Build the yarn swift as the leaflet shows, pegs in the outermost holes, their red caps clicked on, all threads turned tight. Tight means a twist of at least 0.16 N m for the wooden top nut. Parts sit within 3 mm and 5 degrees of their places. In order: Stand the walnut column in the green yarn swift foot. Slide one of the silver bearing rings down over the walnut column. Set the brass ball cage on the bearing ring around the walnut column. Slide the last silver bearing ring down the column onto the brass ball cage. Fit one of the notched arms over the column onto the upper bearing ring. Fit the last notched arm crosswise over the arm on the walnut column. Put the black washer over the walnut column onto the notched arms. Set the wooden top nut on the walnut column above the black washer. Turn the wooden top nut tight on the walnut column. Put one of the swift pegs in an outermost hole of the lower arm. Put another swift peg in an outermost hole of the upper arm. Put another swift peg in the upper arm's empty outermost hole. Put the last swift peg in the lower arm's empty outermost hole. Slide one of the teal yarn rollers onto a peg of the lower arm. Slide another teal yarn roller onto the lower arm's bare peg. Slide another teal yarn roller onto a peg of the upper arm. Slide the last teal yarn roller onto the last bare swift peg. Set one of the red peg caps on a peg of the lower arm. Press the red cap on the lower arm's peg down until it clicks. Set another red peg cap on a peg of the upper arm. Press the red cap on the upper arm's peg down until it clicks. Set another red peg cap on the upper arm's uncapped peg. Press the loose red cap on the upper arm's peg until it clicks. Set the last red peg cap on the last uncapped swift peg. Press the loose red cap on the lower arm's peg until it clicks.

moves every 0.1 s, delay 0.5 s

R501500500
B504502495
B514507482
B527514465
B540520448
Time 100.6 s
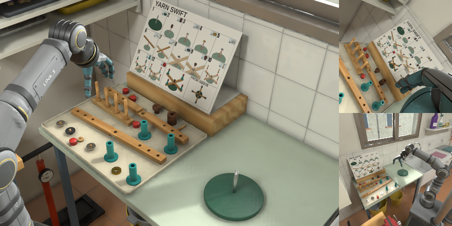C537 R456651479500600500540500592080t513490603i518589604m503590605e419634388

B550524436
B556526429
B556526429
B552524433
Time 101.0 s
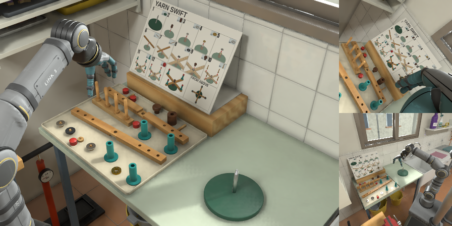C537 R460651482500600501544499590080t513490603i518589604m503590605e420634393

B544521443
B533516458
B519509476
hold
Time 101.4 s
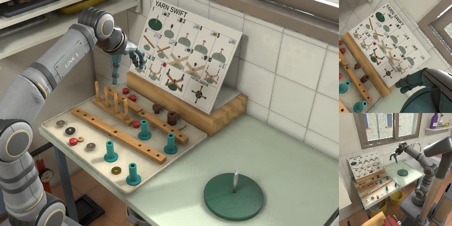C537 R478651496500600500560500580080t513490603i518589604m503590605e422634415

hold
hold
hold
hold
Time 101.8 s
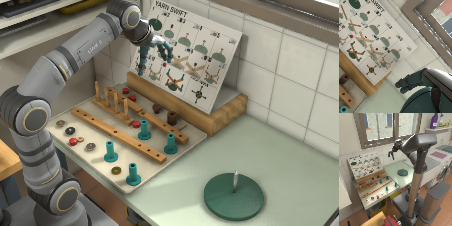C537 R492651504500600500570500572080t513490603i518589604m503590605e426634430

hold
hold
R501498500
R501491500e500491500
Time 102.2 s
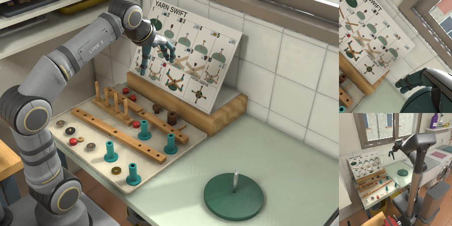C537 R492651503500600500570500571080t513490603i518589604m503590605e426634430

R501482500e500482500
R501473500e500474500
R501469500e500471501
R501470500e500471500
R501477500e499475499
hold
